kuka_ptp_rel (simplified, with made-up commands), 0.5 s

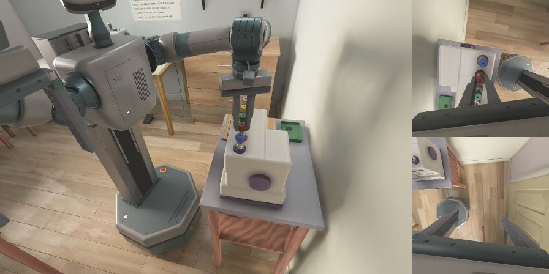R joints -2 123 30 107 -50 102 -149, 405 -447 472, 0 0 -100, 0 -100 0, 128. L joints 100 12 -78 91 -80 103 -158, 571 -24 301, 0 0 -100, -87 -50 0, 24. Torso joints 624. Base. Camera 710 -507 693, -37 66 -66, 90 43 -7

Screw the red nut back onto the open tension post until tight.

R: PTP_REL {A1 -0.14, A2 0.15, A3 0.06, A4 -0.14, A5 0.07, A6 -0.02, A7 -0.05}
L: PTP_REL {A1 4.94, A2 0.66, A3 -6.70, A4 -0.28, A5 4.50, A6 -5.65, A7 42.24}
L: GRIP(38.6)
